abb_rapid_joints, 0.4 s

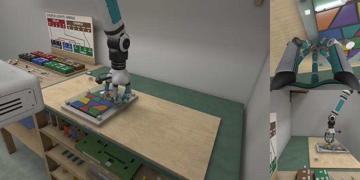R joints 1 39 115 0 25 -26, 527 -6 66, 1 0 -100, 90 43 1, 34, tips 0 -25 146, 24 -8 147, 14 20 146, -15 20 147, -24 -8 147. Torso joints 812. Base. Camera 20 -423 438, 75 49 -44, 57 -82 5
MoveAbsJ [0.9,39.4,115.1,-0.1,25.0,-26.2], vmax, fine, tool0;
g_MoveTo 33.9;
Set_thumb [0.0,-25.3,146.3];
Set_index [24.1,-7.7,146.8];
Set_middle [14.3,19.7,146.4];
Set_ring [-15.0,20.3,146.7];
Set_little [-24.0,-7.8,147.0];
Set_torso [812.0];
Set_base [0.0,0.0,0.0];

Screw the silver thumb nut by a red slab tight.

MoveAbsJ [1.0,39.4,115.0,0.5,25.3,-74.7], vmax, fine, tool0;
g_MoveTo 34.3;
Set_thumb [0.0,-25.6,146.4];
Set_index [23.9,-7.7,146.9];
Set_middle [15.1,20.6,145.7];
Set_ring [-14.7,20.5,146.9];
Set_little [-25.2,-7.8,146.4];
